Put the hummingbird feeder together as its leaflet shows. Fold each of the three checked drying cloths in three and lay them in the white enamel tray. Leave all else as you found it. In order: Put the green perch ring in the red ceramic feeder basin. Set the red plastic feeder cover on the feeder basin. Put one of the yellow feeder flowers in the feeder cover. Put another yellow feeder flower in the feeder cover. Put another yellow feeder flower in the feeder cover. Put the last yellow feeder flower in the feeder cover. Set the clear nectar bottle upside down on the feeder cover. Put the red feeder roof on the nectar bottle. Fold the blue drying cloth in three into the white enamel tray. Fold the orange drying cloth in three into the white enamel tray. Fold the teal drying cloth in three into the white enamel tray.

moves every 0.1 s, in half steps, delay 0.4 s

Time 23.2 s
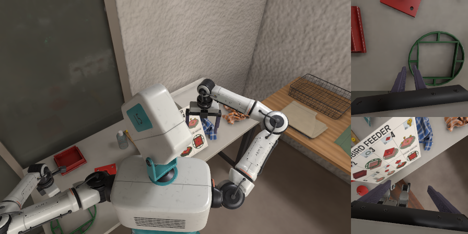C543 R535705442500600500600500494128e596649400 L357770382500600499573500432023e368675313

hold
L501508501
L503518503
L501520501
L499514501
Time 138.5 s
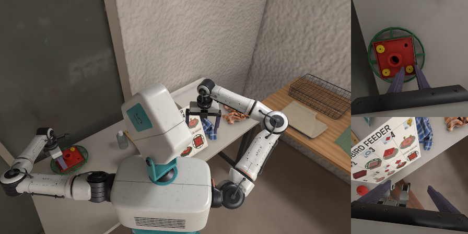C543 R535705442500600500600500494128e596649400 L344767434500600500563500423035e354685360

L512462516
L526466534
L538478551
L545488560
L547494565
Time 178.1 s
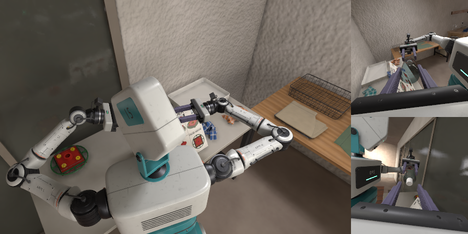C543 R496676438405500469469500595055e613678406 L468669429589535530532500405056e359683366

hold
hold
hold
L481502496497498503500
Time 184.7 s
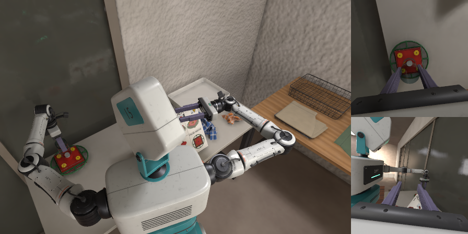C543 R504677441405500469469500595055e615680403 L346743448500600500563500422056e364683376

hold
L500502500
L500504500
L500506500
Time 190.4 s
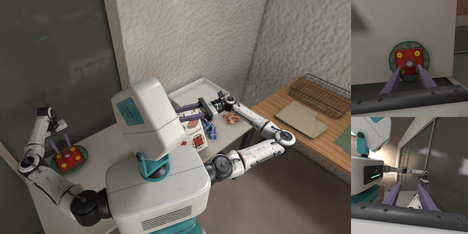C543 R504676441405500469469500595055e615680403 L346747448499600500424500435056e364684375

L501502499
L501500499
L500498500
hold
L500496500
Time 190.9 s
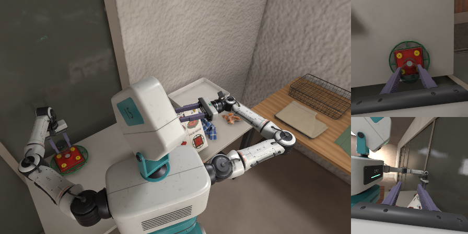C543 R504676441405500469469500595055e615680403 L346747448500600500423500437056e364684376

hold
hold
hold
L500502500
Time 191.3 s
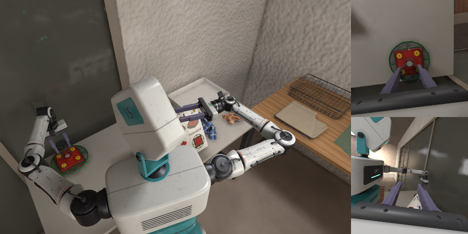C543 R504676441405500469469500595055e615680403 L346747448500600500423500437056e364684376

L500504500
L500506500
L500506500
L500508500
L500510500
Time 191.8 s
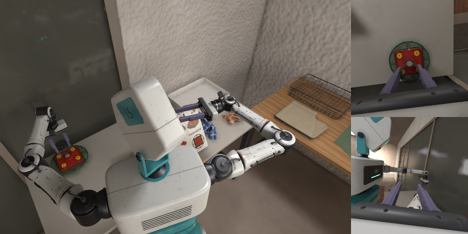C543 R504676441405500468468500595055e615680403 L346747448500600500423500437056e364684376

hold
hold
L499506501500500500524
L499502501
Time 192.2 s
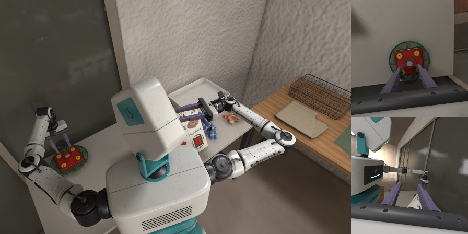C543 R504676440405500468468500595055e615680403 L346747448500600500423500437056e364684376

hold
L500500500
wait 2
L500500500
hold
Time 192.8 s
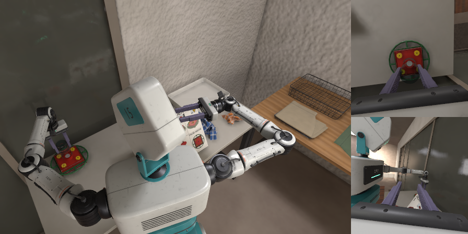C543 R504677441405500469469500595055e615680403 L346747448500600500423500437066e364684376

hold
L500490500
L500480500
L500470500
L501466499
L500464500
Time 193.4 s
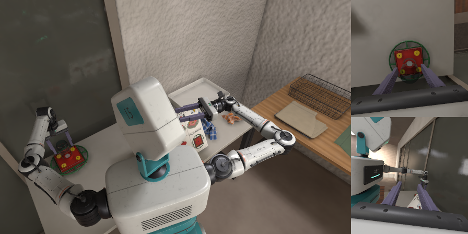C543 R504676441405500469469500595055e615680403 L346747448500600500423500437080e364684376

L500466500
L500466500
L500464500
L500470500
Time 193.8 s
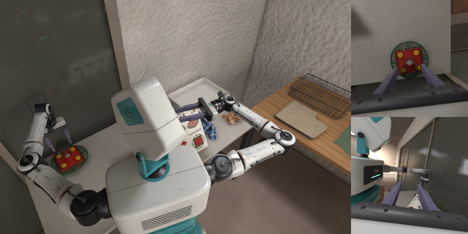C543 R504676441405500468468500595055e615680403 L346740448500600500423500437080e364681376

L501476501
L500488500
L500496500
hold
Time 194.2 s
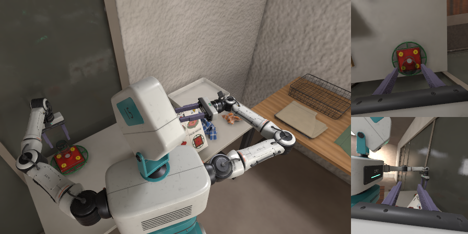C543 R504676441405500468468500595055e615680403 L346732448500600500423500437080e365678376

hold
L514500491500496500460
L530500479500488500460
L547500467500482500460
L561500458500476500500
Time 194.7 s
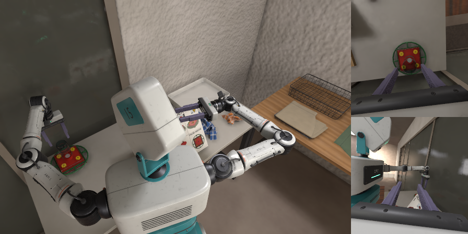C543 R504676441405500468468500595055e615680403 L346730448500600500423500437080e365676377

L568500454500474497475
L569500455500472497500
L562504460499472499500
L557506465497472497500
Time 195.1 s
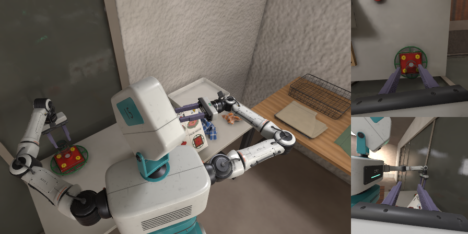C543 R504676441405500468468500595055e615680403 L353730443499600500429499429050e361678371

L551508471498470496500
L547510478500470497500
L544510479499470499500
L544510479499470499500
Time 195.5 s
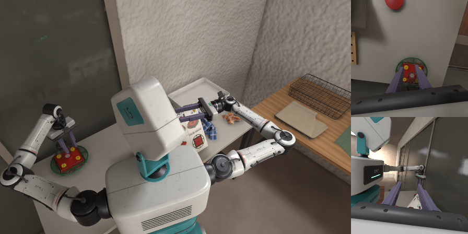C543 R504676441405500468468500595055e615680403 L367731434499600500446500416036e357680362

L544510479500470500500
L543510477500468500500
L543510477500468497500
L543510480500470497500
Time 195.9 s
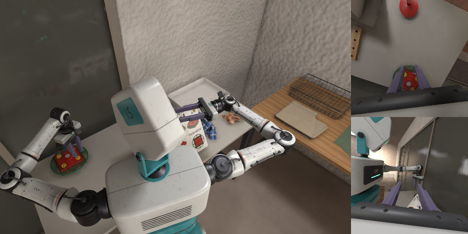C543 R504676441405500468468500595055e615680403 L378732429500600500466500406036e356681359

L543510480500470500500e499494499
L543508480500470500500e500494500
L543508477499470499500
L544510479499470499500
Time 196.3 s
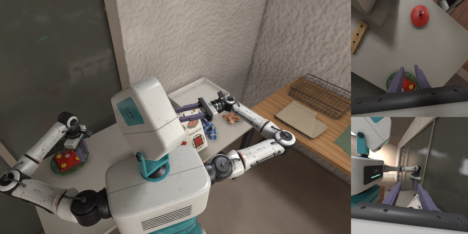C543 R504676441405500468468500595055e615680403 L387735424500600500489500401036e355682357

L544510479500470500500
L544510479501470499500
L543510477500470497500
L542510479499470499500
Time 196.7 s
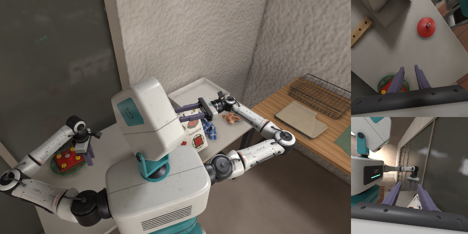C543 R504676441405500468468500595055e615680403 L397737419500600500512500401036e355682357

L544512479500470500500
L549516474500468500500
L551520468499468499500
L555524464499470499500
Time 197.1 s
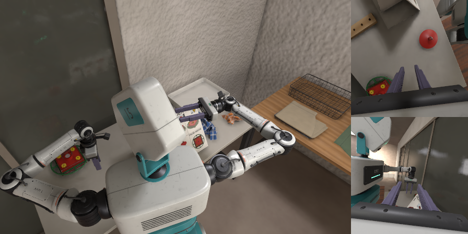C543 R504676441405500468468500595055e615680403 L406739414500600500535500406036e356683359

L557526463500470500500
L557526463501470499500
L555526461501470499500
L554528463499470499500
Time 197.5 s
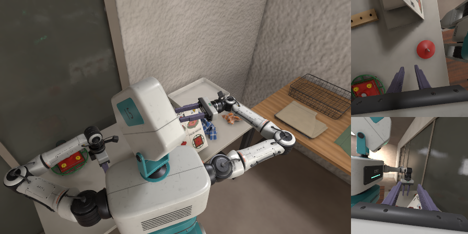C543 R504676441405500468468500595055e615680403 L417743408500600500556500417036e357684362

L551536468499474499500
L546542474500480500500
L531542485500490500500
L517536494
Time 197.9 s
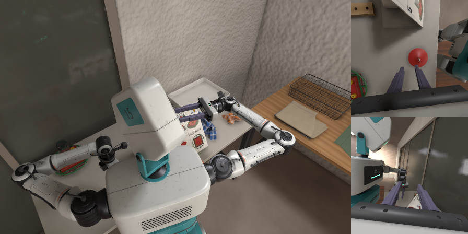C543 R504676441405500468468500595055e615680403 L429748399500600500573501431036e360688368

L507522498
hold
hold
hold
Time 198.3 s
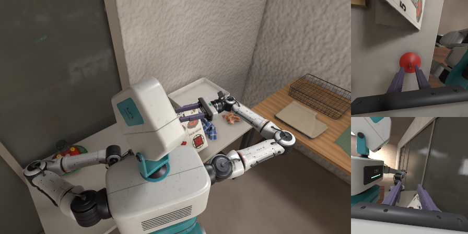C543 R504676441405500468468500595055e615680403 L437757395499600500581500441036e365694375

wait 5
L500512500
L500522500
L500528500
L499526501
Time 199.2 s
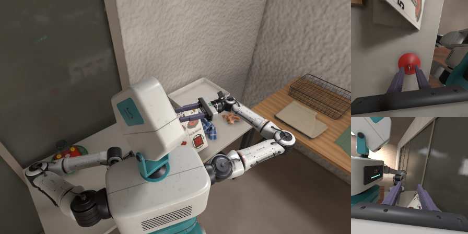C543 R504676441405500469469500595055e615680403 L438759395500600500580500441036e365696375

L500524500e498504496
L500518500
L500514500
L500508500
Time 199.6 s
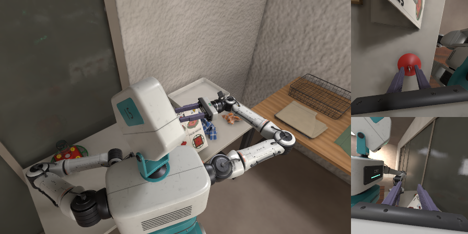C543 R504676441405500469469500595055e615680403 L438763395500600500580500441036e365698374

L500504500
hold
hold
hold
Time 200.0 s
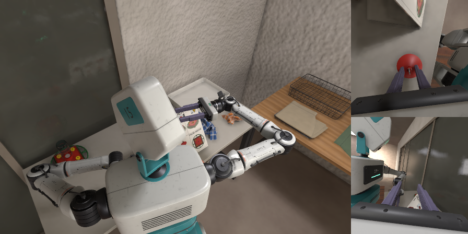C543 R504676441405500468468500595055e615679403 L438767395500600500580500441036e366699374

L500500500500498500464
hold
L500500500500500500500
hold
hold
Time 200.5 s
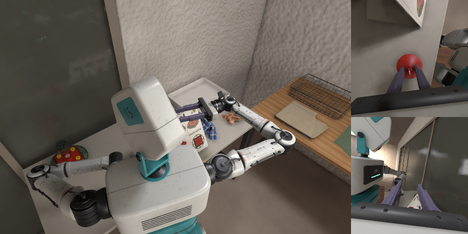C543 R504676441405500469469500595055e615680403 L438768395500600500581500441036e366699374

hold
hold
hold
L497484500
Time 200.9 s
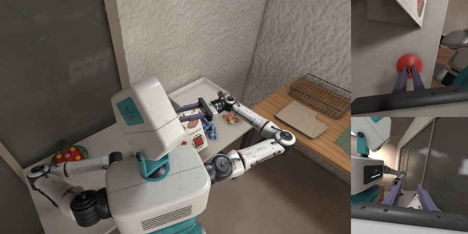C543 R504676441405500469469500595055e615680403 L438768395500600500581500441017e366699374

L494466500
L492444503
L486430506
L472434512500504500500
L457446523500508500500
L447456530500510500500
